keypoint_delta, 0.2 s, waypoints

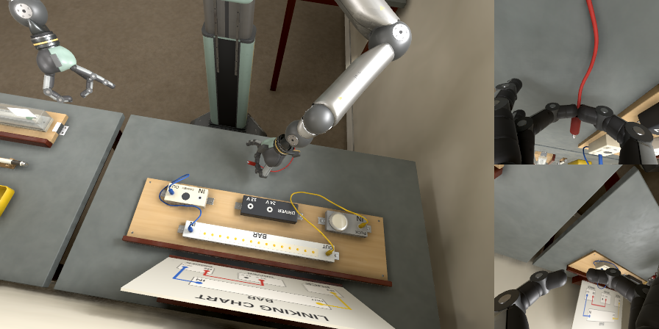R -464 659 539, 24 84 -49, 82 10 57, 22, tips 0 -21 129, 23 103 129, 0 19 131, -23 103 129. L 83 820 421, -42 91 4, 5 7 -100, 0, tips 0 10 129, 23 -77 145, 0 -6 132, -23 -78 145. Base. Camera 1722, 6 89 46, 100 -6 0

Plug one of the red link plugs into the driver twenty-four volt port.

R500500500497500498504501503t500500500i500500500m500500500r500500500 L500518502502500499502500499t500480484i500501500m500530472r500503500 B500500500
